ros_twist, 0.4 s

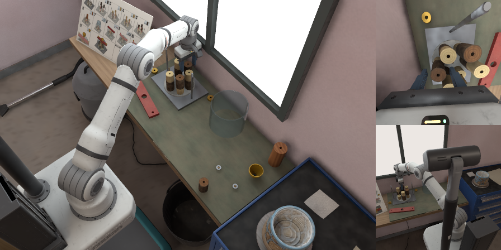R 715 249 126, 0 0 -100, -100 10 0, 56. Base. Camera 8 -555 1285, 36 41 -84, 75 -66 0

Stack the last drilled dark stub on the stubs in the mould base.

twist: {linear: {x: -0.020, y: -0.040, z: 0.132}, angular: {x: 0.00, y: 0.00, z: 0.00}}
gripper: {position: 0.056}
cmd_vel: {linear: {x: 0.000, y: 0.000}, angular: {z: 0.000}}
